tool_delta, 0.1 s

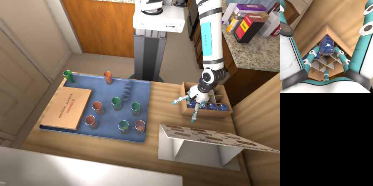R 320 649 369, 0 100 1, 25 -1 97, 158, tips 0 -118 127, 111 -36 129, 18 27 153, -69 95 129, -28 -9 153. Base. Camera 1552, 1 83 56, 100 -2 0

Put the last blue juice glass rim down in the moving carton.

R500500508500500500489t500500500i500500500m495495498r500500499l506504498 B500500500
